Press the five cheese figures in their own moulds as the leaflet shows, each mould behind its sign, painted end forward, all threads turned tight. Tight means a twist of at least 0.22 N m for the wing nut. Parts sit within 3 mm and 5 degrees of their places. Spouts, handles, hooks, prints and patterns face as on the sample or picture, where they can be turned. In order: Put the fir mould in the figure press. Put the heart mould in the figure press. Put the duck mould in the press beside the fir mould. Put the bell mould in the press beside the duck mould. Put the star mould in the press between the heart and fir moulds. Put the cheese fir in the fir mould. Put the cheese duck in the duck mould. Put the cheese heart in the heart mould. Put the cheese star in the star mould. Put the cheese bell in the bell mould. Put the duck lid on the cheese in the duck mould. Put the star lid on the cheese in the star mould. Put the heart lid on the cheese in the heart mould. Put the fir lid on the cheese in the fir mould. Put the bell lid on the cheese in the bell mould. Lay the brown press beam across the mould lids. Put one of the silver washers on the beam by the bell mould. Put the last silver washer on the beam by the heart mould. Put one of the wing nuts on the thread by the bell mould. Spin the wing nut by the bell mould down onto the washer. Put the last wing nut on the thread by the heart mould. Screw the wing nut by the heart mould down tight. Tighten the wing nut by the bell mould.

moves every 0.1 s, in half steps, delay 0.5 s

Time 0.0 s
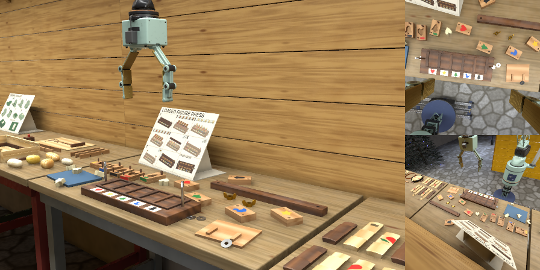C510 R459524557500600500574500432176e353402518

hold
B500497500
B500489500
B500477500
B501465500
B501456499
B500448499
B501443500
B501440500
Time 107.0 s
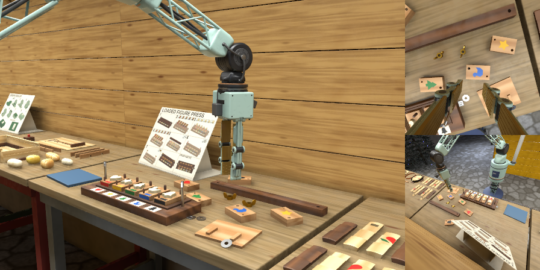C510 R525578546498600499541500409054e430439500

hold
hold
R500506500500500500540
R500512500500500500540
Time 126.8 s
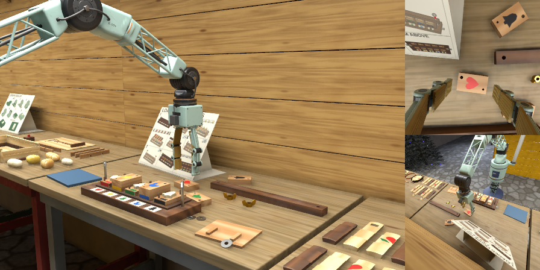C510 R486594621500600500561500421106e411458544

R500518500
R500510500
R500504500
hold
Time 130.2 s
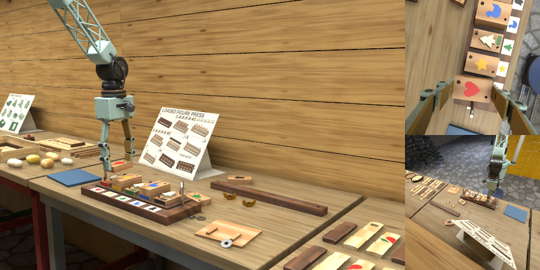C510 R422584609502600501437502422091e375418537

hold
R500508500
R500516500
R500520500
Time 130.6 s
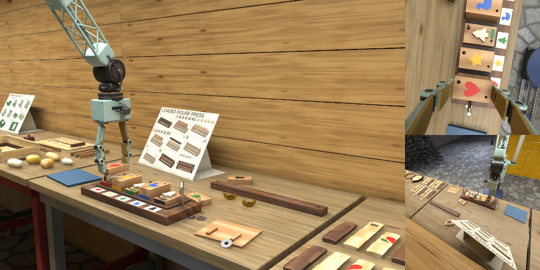C510 R420586608500600500433500425091e374418538

R500516500
R500514500
R500516500
R500518500
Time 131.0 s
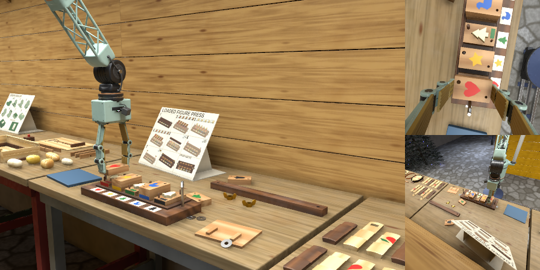C510 R420587608500600500433500425091e374419538

R500516500
R500510500
hold
hold
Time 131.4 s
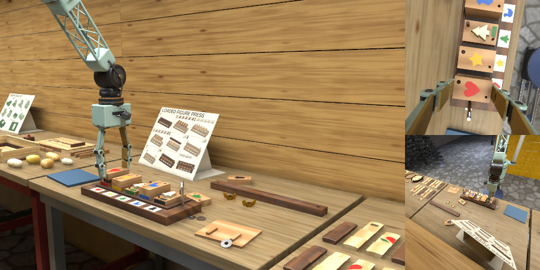C510 R420591608500600500433500425091e375421540

R500500500500500500515
hold
hold
hold
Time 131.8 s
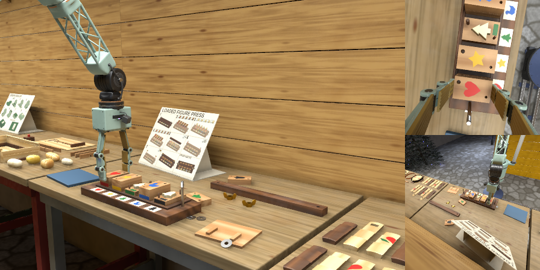C510 R420594608500600500433500425091e376422541

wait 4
R500494500
R500480500
R505470498500498500500
R511470496500494500500
R531476490500486500500
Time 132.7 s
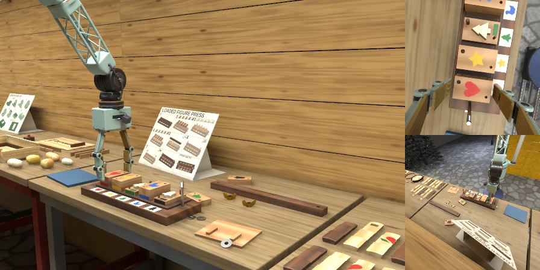C510 R420594608500600500433500425106e376422541

R558482478500472500500
R585490466500458500500
R603496461500450500500
R611498458500446500500
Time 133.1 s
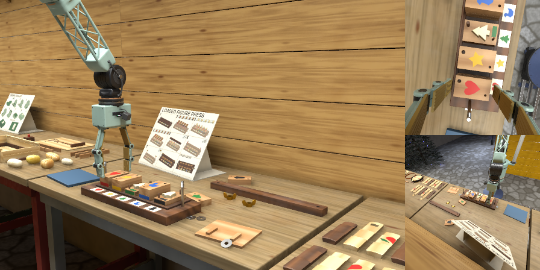C510 R420590608500600500434500425106e375420540

R612500456500446500500
R611500458501446498500
R613500458501446498500
R612500456500446496500
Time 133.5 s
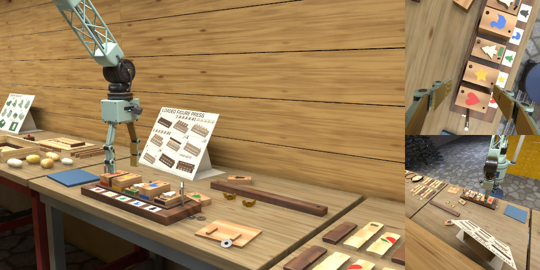C510 R432586603500600500451500413106e381420535

R612504456500446496500
R609510457500446496500
R608520460500448496500
R592534466500456496500
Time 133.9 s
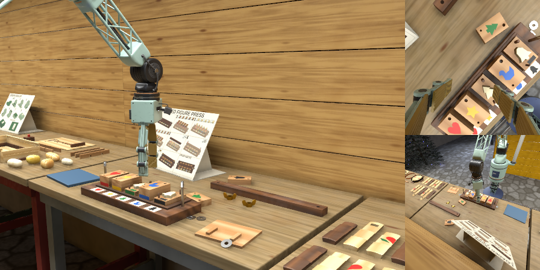C510 R456586594499600500490500401106e395425529

R569546474500468496500
R542548484500480496500
R518536495500490496500
R503520499
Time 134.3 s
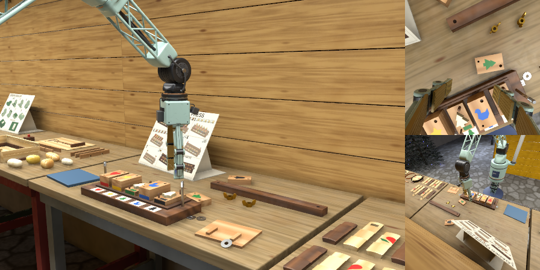C510 R480586585498600500531501405106e409432523

hold
hold
R497500501
hold
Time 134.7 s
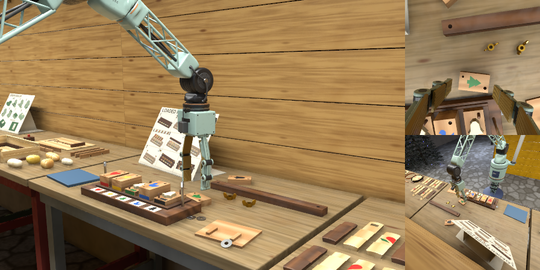C510 R496595579498600500555501416106e420443521

hold
R500510500
R500522500
R500534500
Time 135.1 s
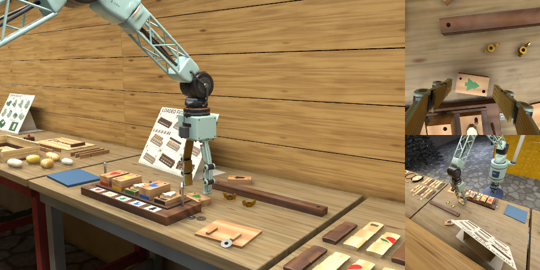C510 R497597578500600500556500417106e420443521

R500538500
R501532503
R500524500
hold
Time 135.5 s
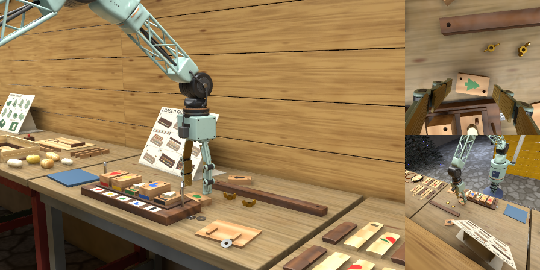C510 R497598578500600500556500417106e420444522

R500502500
hold
hold
R500500500500500500476
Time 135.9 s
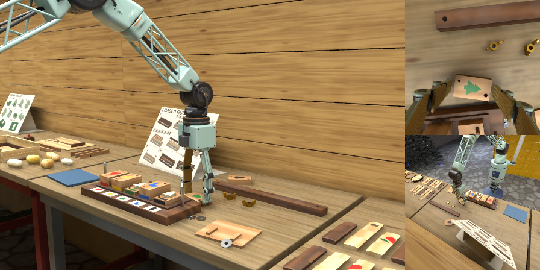C510 R497606579500600500556500417106e422448523

hold
hold
hold
hold
hold
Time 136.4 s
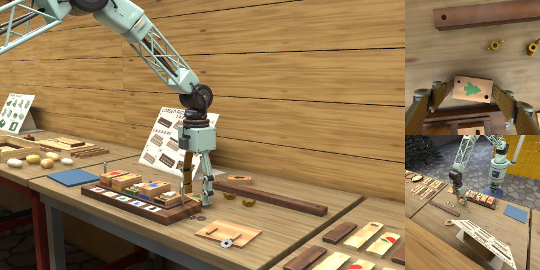C510 R496607579500600500556500417106e423449524

R500498500
R500486500
R498470499500498500500
R491442500500490500500
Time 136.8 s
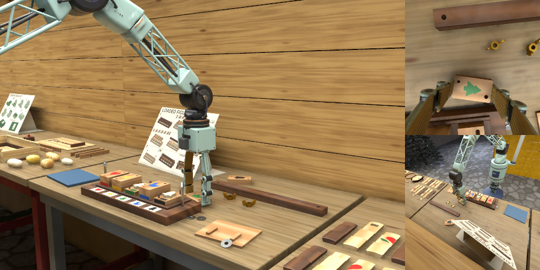C510 R496607579500600500556500417091e423449524

R479424502500478500500
R459418504499460502500
R443432505497442501500
R436452506497432501500
R433468507498430504500
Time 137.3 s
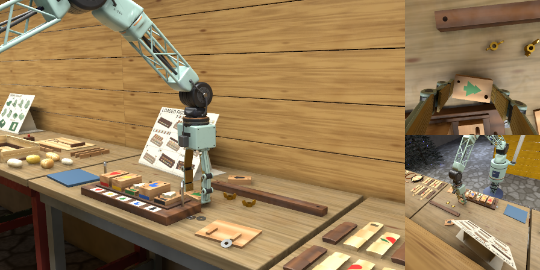C510 R496604578500600500556500417091e422447523

R431482507498430504500
R431492508498428504500
R429496508499428502500
R431498507499428502500
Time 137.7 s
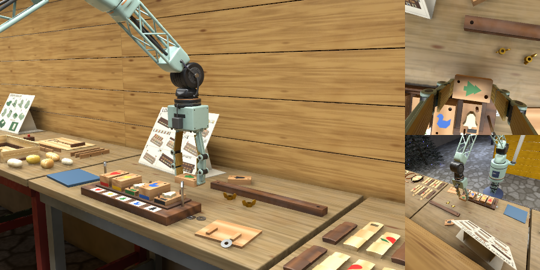C510 R488588579501600501578500437091e413433520

R431498507499428502500
R432502505498430504500
R438504505498436504500
R447504505499444502500
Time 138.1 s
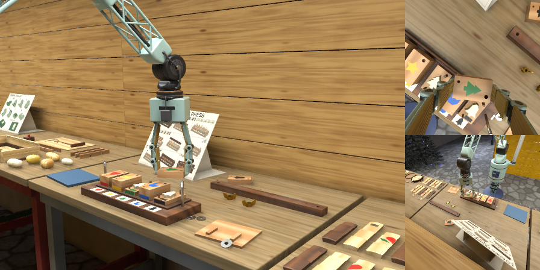C510 R474583581501600501599499487091e403425520

R456508505499454502500
R465508504499466502500
R479510502499478502500
R489510500499488502500
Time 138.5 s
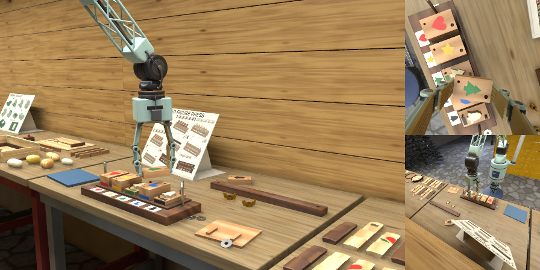C510 R459583582501600501591499541091e395419521

R496506500
hold
R500500500
hold
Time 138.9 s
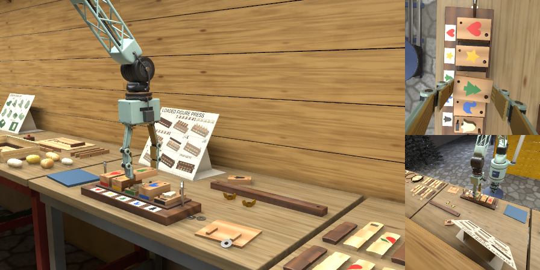C510 R449585583501600500571499570091e390416523

R500500500500498500500
hold
hold
R500508500
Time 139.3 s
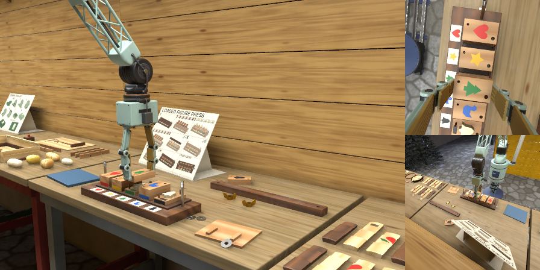C510 R447586583500600500567500574091e390417524

R500516500
R500520500
R500518500
R500518500
R500518500
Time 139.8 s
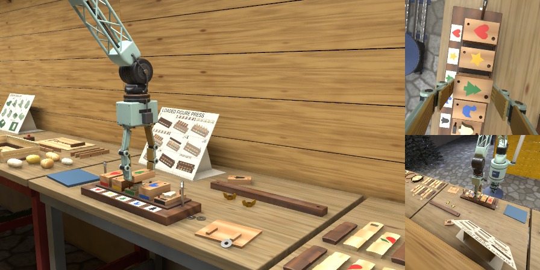C510 R447586583500600500566500575091e390417524

R500516500
R500514500
R500510500
hold
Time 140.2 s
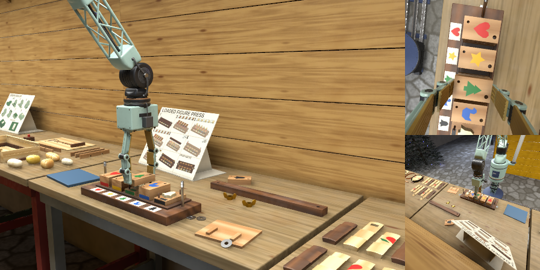C510 R447590583500600500567500575091e392419525

hold
hold
R500502500500500500515
hold
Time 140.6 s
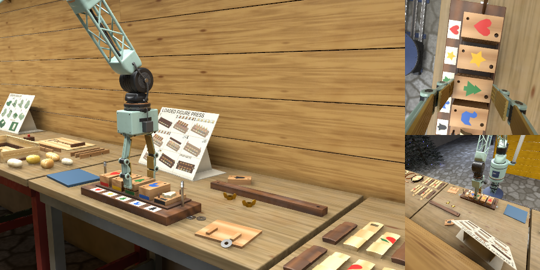C510 R447594583500600500567500575091e393421527

hold
hold
R500496500
R499486502
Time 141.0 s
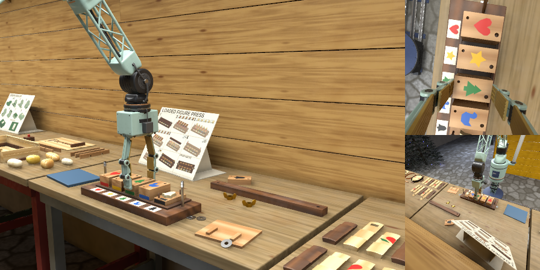C510 R447594583500600500567500575091e393421527

R500476500
R504470502502502501500
R515472507502504501500
R536478518504512500500
